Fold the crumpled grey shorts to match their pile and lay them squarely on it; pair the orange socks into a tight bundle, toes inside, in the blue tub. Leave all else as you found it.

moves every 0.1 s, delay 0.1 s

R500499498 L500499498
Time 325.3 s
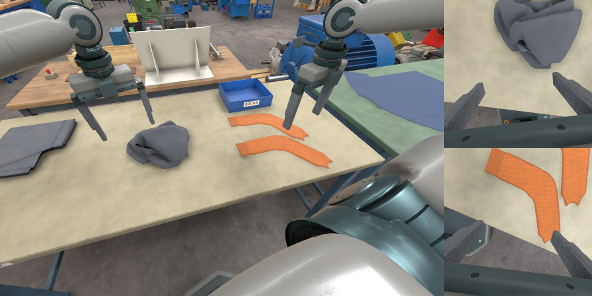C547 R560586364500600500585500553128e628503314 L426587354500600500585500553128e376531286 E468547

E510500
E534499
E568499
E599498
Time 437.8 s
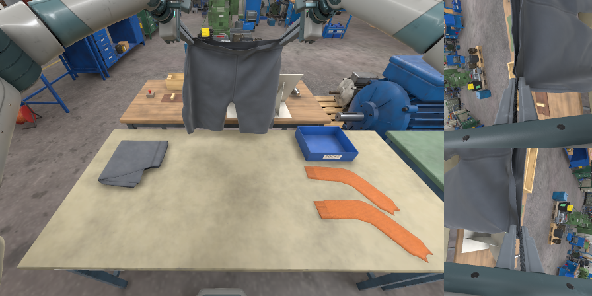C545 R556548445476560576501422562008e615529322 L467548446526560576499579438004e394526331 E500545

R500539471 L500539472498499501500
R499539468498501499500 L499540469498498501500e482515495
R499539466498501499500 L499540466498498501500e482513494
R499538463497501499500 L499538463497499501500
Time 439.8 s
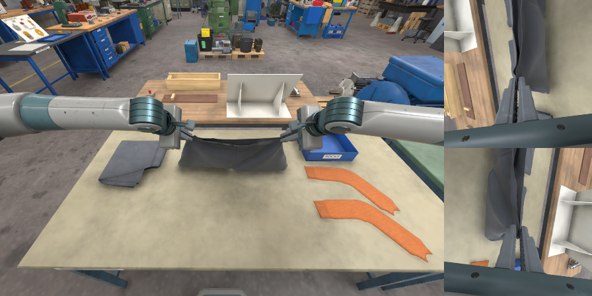C545 R555616371483581557502443582008e643552298 L465616373518581556499557418004e370550321 E500545

R499547449491500500500e505517492 L499547449491499501500
R499548449491500500500e505520492 L498548449491500500500
R499549450491500500500e504521493 L499550450491500500500
R499550450491500500500e503524493 L499551450491500500500
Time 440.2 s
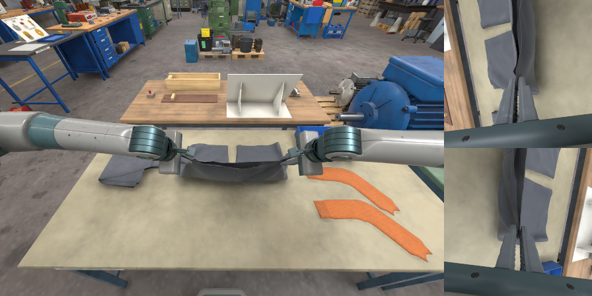C545 R555632356484586549502451587008e645558296 L465632357518586548499549413004e369558320 E500545

R499549451491500500500e502522494 L499550451491500500500
R500549452491500500500e502524493 L499549452491500500500
R499547453491500500500 L499547454491500500500
R499544455491500500500 L499544455491500501500
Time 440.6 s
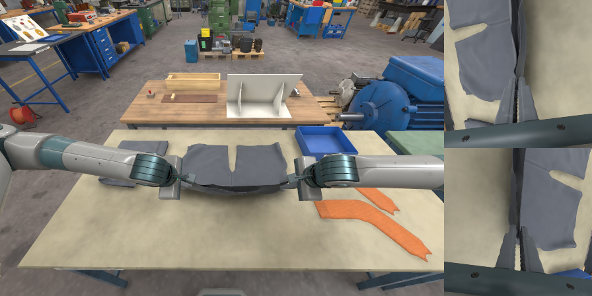C545 R555648341483590540502460591008e645566293 L465648342518590540499541409004e369569319 E500545

R499541456491500500500 L499541457491500500500
R499537459492500500500 L499537459492500500500
R499534460493500500500 L499535461493500500500
R499532462494500500500 L499532462495500500500
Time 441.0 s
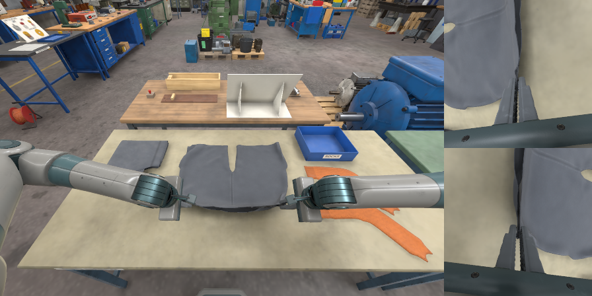C545 R554660328483593532502468595008e645573291 L464660330518593532499533406004e370579317 E500545

R499530463495500500500 L499530463495500500500
R499527465495500500500 L500528465495500500500
R499525467495500500500e499514495 L500525467495500500500e503520494
R500523468495499500500e499512496 L500523468495500500500e503518494
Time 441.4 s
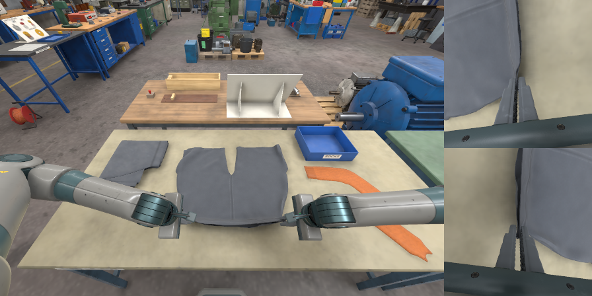C545 R554668318483595528502472596008e645579289 L464668320518594528499528404004e371587314 E500545

R500521471496500500500e499511496 L499521471496500500500e503516494
R500514479497500500500 L499515478497500500500
R499507487
hold
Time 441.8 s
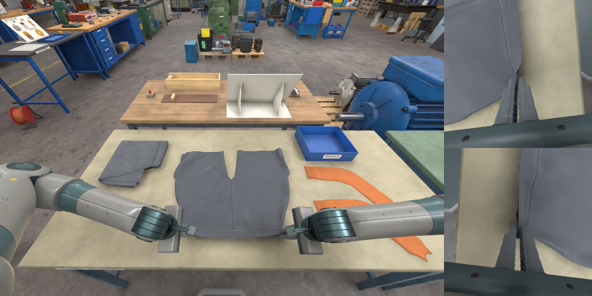C545 R554674311483596524502476597008e645582288 L464674313518595524499525403004e371592313 E500545

hold
R500500499
hold
L500500499499500500514
hold
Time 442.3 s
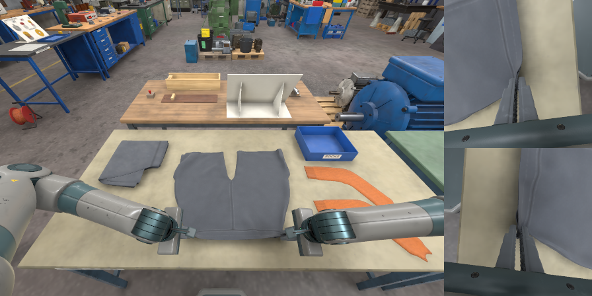C545 R554674311483596524502476597008e645582288 L464674312518596524499524403016e371592312 E500545

hold
L499498499
hold
hold
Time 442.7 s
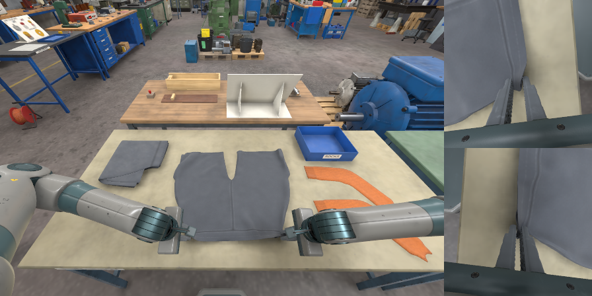C545 R554674311483596524502476597008e645582288 L464674312518596523499524403018e371592313 E500545

hold
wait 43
L500500499500500500518
hold
L498498499500500500513
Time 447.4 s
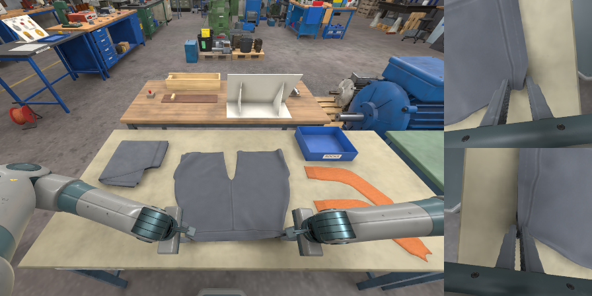C545 R554674311483596524502476597008e645582288 L464674312518596523499524403037e371592313 E500545

L495487500499498499500
L492474502497496499507
L489464505495494499500
L486462507494492499500
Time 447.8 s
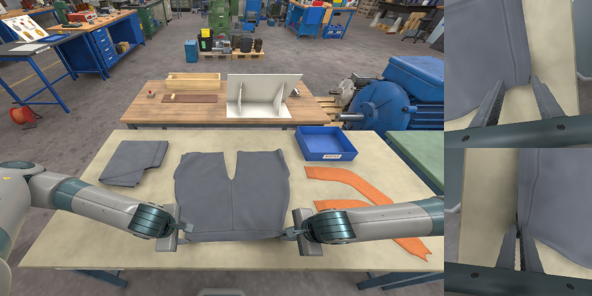C545 R554674311483596524502476597008e645582288 L462668313518596521502521402050e368587312 E500545

L486471510495487498500
L486484513495482498500
L487493517496479498500
L488498521496477498503
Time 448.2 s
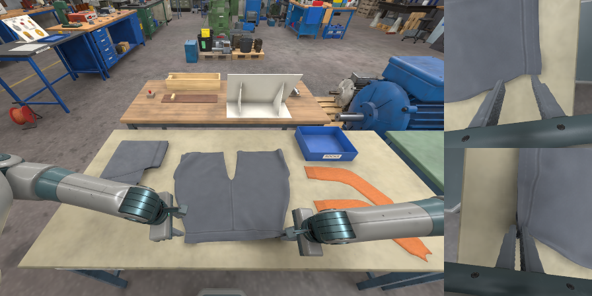C545 R554674311483596524502476597008e645582288 L458661317516597519520515403050e364581311 E500545

L488499525497476498500e494495496
L488499529497476497504
L488499534497476498500
L488499537497476498505
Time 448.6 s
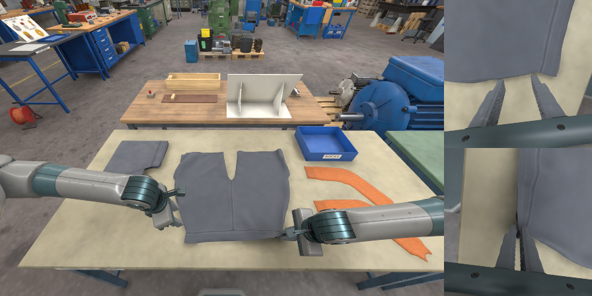C545 R554674311483596524502476597008e645582288 L454661327514597519545511411054e362579309 E500545

L489500541497476498500
L489499544497476498500
L489499548497476497500
L489499552497476497500e506495508
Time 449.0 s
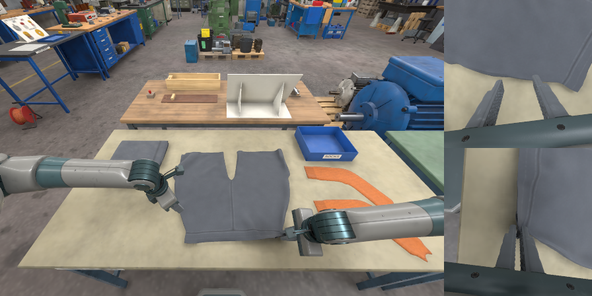C545 R554674311483596524502476597008e645582288 L451661341511598518567506426055e362579310 E500545

L489499556497476498500e510495512
L490499560497476498503e514496515
L491499563498476498500e518498517
L491499566498476498500
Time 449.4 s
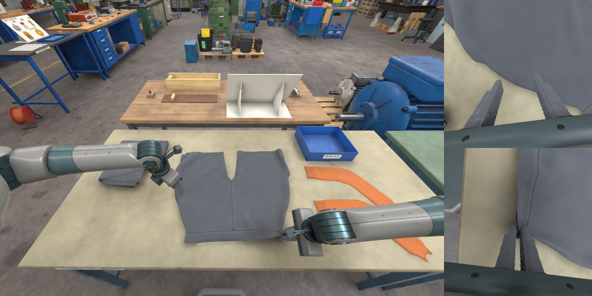C545 R554674311483596524502476597008e645582287 L447662362509598517586501449058e366577314 E500545

L490499570498476498500
L491499573497476498500
L491499577497477498500
L492499580498477498503e544502530
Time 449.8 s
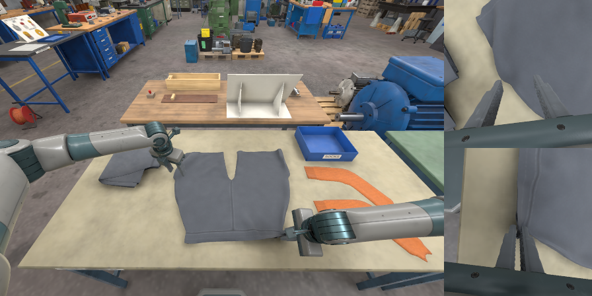C545 R554674311483596524502476597008e645582287 L444662386507599514596497473058e375578321 E500545

L492498580498477498500e549500531
L493498578499478498500e556499533
L495498560499483499500e548501524
L497498536e532500515
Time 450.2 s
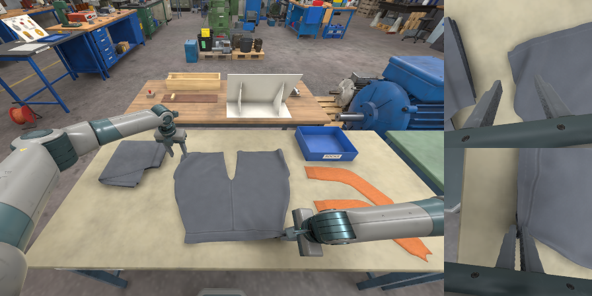C545 R554674310483596524502476597008e645582287 L443662408506599513600495494061e391578330 E500545

Le516501507
hold
hold
L499499499501500500500
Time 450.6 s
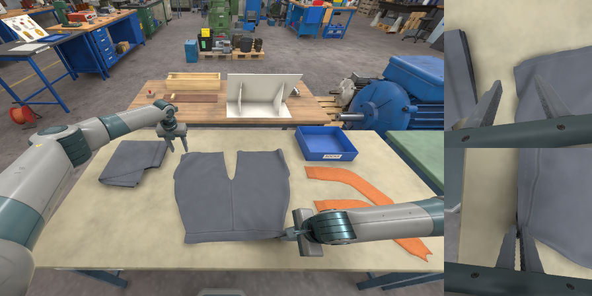C545 R554674310483596524502476597008e645582287 L442661412505599513600495498061e394577332 E500545

hold
hold
L500499499
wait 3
L500508501498500499497
L500516502495500498500
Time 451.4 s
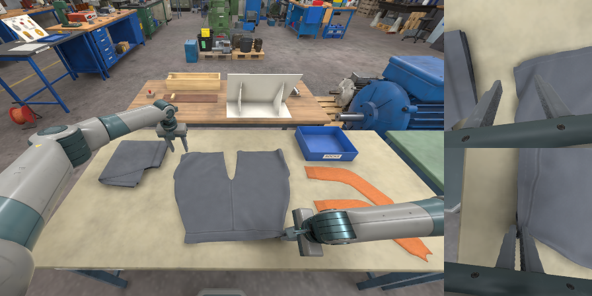C545 R554674311483596524502476597008e645582287 L442662412506599513600494498058e394578332 E500545

L500522503493500497500
L500523503492500497500
L500522502492500497500
L500520500492500497500
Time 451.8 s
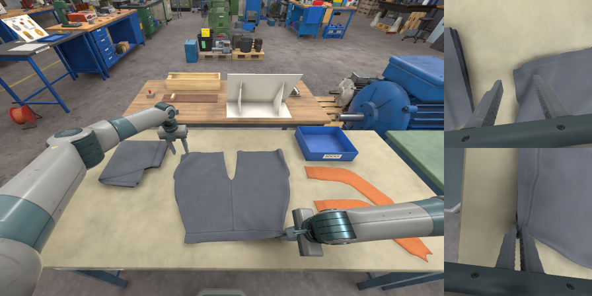C545 R554674310483596524502476597008e645582287 L442669413509600504600491498058e403582334 E500545

L500518499
L500516498
L500514498
L499512499
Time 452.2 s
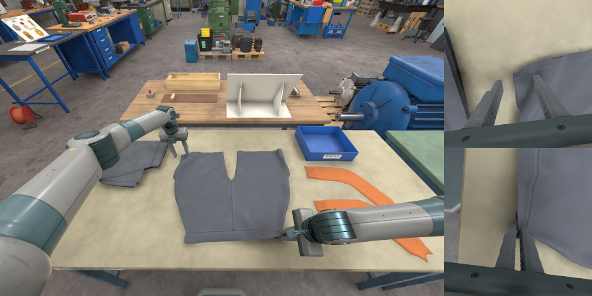C545 R554674310483596524502476597008e645582287 L442675413511599499599489499058e410585335 E500545

hold
hold
L500501498
hold
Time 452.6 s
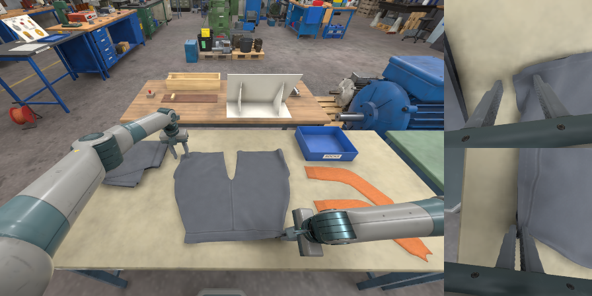C545 R554674311483596524502476597008e645582287 L442677414510599500599490499058e411586335 E500545

hold
L502501498500500500491
L504501498500500500483
L505501498
L506501498500500499493
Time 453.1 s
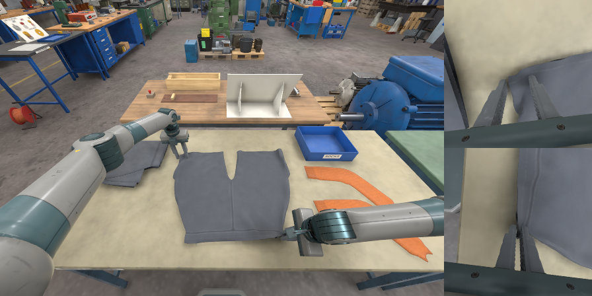C545 R554674311483596524502476597008e645582287 L444677414510600500600490499034e412586335 E500545

L507501498
L506500498500500499490
L507501498500501500490
L506500498500501500493
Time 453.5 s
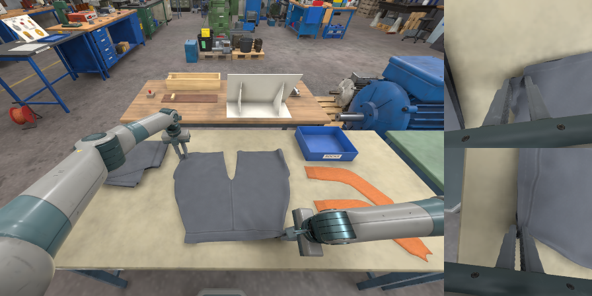C545 R554674311483596524502476597008e645582287 L445677414510599500599490499025e413587335 E500545

L506500498
L505500498500500500492
L505500498
L505500499500500500494
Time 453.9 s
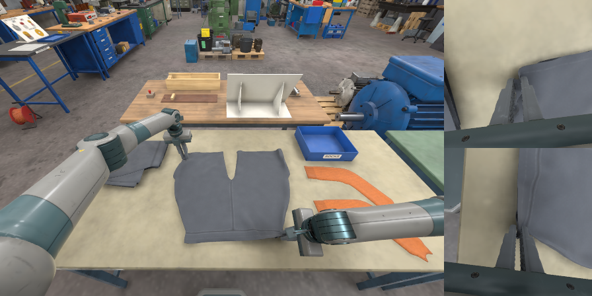C545 R554674311483596524502476597008e645582287 L447677413510599500599490499012e414587336 E500545

L505501499
L505501499
hold
hold
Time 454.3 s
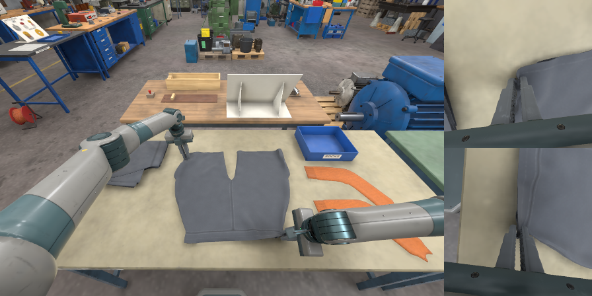C545 R554674311483596524502476597008e645582287 L449677414510599499599490498010e416587336 E500545

L500501498500499500504
L499501498500499500490
hold
hold
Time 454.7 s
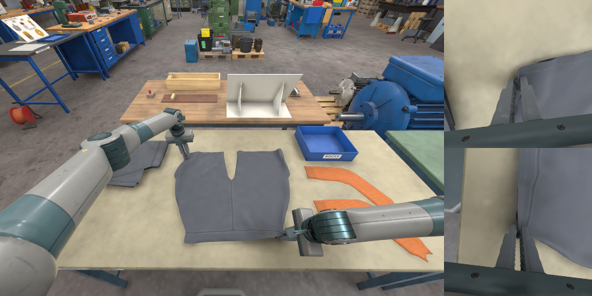C545 R554674311483596524502476597008e645582287 L449677414510599499599490499010e416587336 E500545

hold
hold
L499501498
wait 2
L497494499
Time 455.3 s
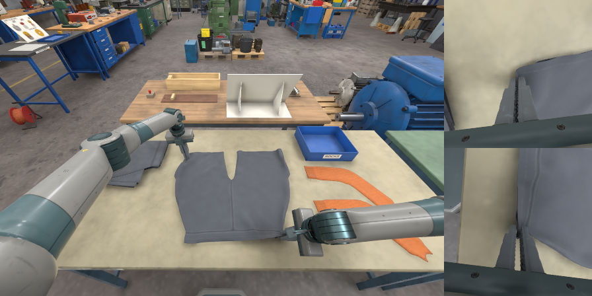C545 R554674311483596524502476597008e645582287 L449677414510599499599489499003e416587336 E500545

L496487500
L494483501
L493481502
L493482502500500497500
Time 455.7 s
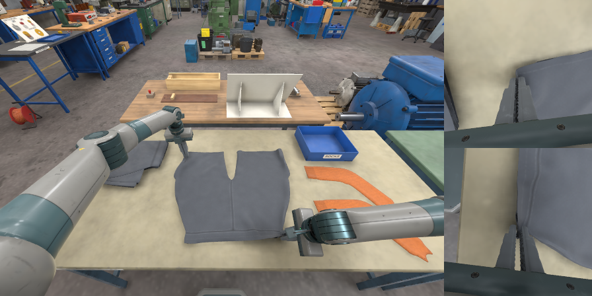C545 R554674310483596524502476597008e645582287 L448673414510599499599490499003e414585336 E500545

L492484503500500494500
L490487504500500492500
L489490505501500491500
L492493503
